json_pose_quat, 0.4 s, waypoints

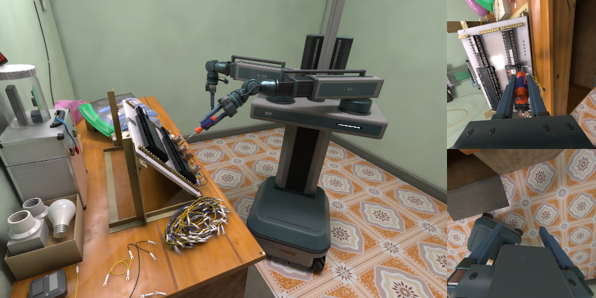R -43 -580 783, 0 0 -100, -91 -42 0, 80. L 454 -411 890, 59 -59 -55, -34 44 -83, 23. Camera 1267 -57 1274, -83 -28 -49, -34 94 4
{"right": {"position": [-0.043, -0.580, 0.783], "rotation": [0.001, -0.842, 0.539, 0.001], "gripper": 0.080}, "left": {"position": [0.454, -0.411, 0.890], "rotation": [0.195, -0.308, 0.826, -0.430], "gripper": 0.023}}

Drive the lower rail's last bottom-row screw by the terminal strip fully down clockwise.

{"left": {"position": [0.452, -0.412, 0.888], "rotation": [0.184, -0.329, 0.821, -0.429], "gripper": 0.000}}
